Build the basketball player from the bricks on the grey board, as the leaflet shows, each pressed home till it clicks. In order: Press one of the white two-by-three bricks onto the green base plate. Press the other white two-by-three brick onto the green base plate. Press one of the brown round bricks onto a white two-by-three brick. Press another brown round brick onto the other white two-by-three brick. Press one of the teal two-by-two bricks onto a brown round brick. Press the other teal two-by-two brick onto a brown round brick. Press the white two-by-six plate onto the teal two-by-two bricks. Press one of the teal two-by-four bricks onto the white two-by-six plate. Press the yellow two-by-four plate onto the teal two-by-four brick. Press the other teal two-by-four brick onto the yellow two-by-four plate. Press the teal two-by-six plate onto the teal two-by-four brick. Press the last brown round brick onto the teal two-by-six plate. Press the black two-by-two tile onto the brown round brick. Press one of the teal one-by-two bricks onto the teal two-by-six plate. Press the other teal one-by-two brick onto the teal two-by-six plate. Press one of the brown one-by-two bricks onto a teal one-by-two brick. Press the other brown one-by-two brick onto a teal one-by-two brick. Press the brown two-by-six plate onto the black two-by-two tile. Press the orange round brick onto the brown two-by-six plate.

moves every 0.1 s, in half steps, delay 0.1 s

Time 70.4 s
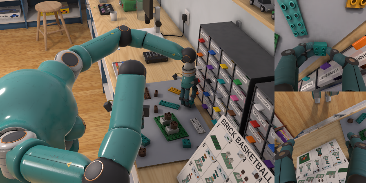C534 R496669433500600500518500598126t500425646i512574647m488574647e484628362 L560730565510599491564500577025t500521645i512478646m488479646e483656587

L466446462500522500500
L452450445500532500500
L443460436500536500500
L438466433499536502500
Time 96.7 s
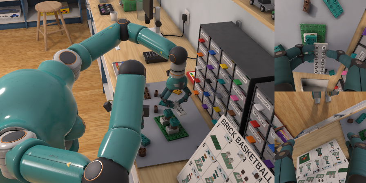C534 R496669433500600500518500598126t500425646i512574647m488574647e484628362 L538712535501600500595499531025t500522629i512479630m488479631e484648585

L497520501
hold
L500500500
hold
L495502497499500502500
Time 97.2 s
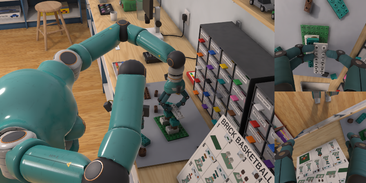C534 R496669433500600500518500598126t500425646i512574647m488574647e484628362 L537716535500600500595500532025t500522629i512479630m488479631e484649586

L487502495497500505500
L480502496498500508500
L480502496499500506500
L484504496498500504500
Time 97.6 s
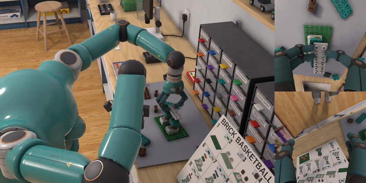C534 R496669433500600500518500598126t500425646i512574647m488574647e484628362 L534716534497600499595503532025t500522629i512479630m488479631e483649587

L492504498
L498504499499500502500
L500506500
L500508500
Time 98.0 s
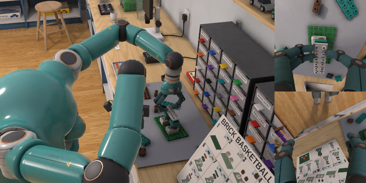C534 R496669433500600500518500598126t500425646i512574647m488574647e484628362 L532717533495600498595505532025t500522629i512479630m488479631e483649587

L500506500
L500504500
L502506501
L502506501
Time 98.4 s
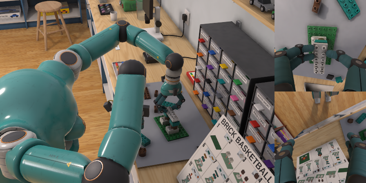C534 R496669433500600500518500598126t500425646i512574647m488574647e484628362 L532718533495600498595506532025t500522629i512479630m488479631e483650587

L500506500t500493497m500507497
L500508500
hold
L500506500
L500504500
L500502500
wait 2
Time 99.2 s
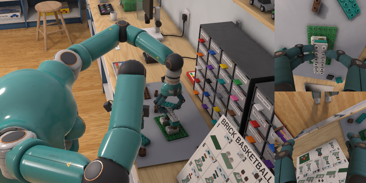C534 R496669433500600500518500598126t500425646i512574647m488574647e484628362 L532718533495600498595505532025t500521629i512479631m488479631e483650587

Lt500496499i500503499m500504499
Lt500500499i500501500m500501500
Lt500502500i500498500m500498500
Lt500503500i500497500m500497500
Lt500505500i500495500m500495500
Lt500506500i500494500m500494500
Lm500495500
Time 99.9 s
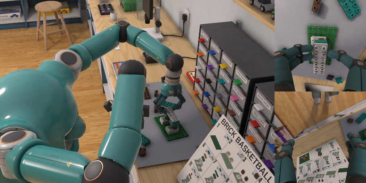C534 R496669433500600500518500598126t500425646i512574647m488574647e484628362 L532719533495600498595506532032t500525629i512476631m488476631e483650587

hold
hold
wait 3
L500496500
L500490500
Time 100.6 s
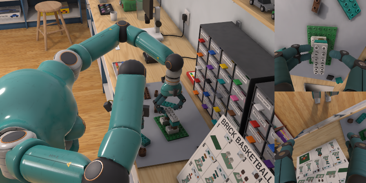C534 R496669433500600500518500598126t500425646i512574647m488574647e484628362 L532719533495600498595506532040t500529629i512472631m488472631e483650587

L500484500
L500484500
L500490500
L500496500
